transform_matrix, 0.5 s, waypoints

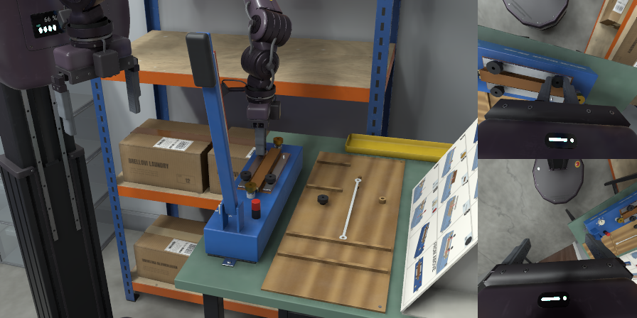R 267 -32 325, 0 0 -100, 0 100 0, 110. L 203 398 89, 0 0 -100, -60 80 0, 22. Base. Camera 1037 -448 676, -65 60 -46, 69 72 -3
right matrix: -1.000 0.000 -0.002 0.267 0.000 1.000 -0.003 -0.032 0.002 -0.003 -1.000 0.325; gripper: 0.110
left matrix: -0.798 -0.603 0.000 0.203 -0.603 0.798 -0.004 0.398 0.002 -0.003 -1.000 0.089; gripper: 0.022
base: 0.000 0.000 0.000

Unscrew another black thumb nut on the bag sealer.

right matrix: -1.000 0.000 -0.001 0.267 0.000 1.000 -0.002 -0.032 0.001 -0.002 -1.000 0.325
left matrix: -0.867 -0.498 -0.002 0.203 -0.498 0.867 -0.006 0.398 0.004 -0.004 -1.000 0.090; gripper: 0.033
